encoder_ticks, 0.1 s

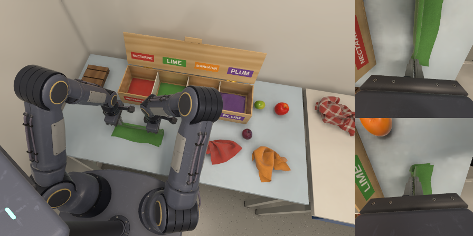R joints -15 50 11 108 -44 41 -28, 408 -38 64, -1 0 -100, -100 2 1, 3. L joints -31 45 -29 114 0 28 98, 410 145 64, -1 0 -100, -100 1 1, 2. Torso joints 566. Base. Camera 40 -208 1003, 42 8 -90, 18 -98 0
1882,2612,2175,3275,1549,2509,1726,3,1699,2559,1722,3348,2053,2367,3161,2,566,0,0,2048

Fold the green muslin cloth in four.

1889,2635,2169,3250,1544,2506,1716,6,1717,2584,1731,3322,2058,2363,3154,4,566,0,0,2048
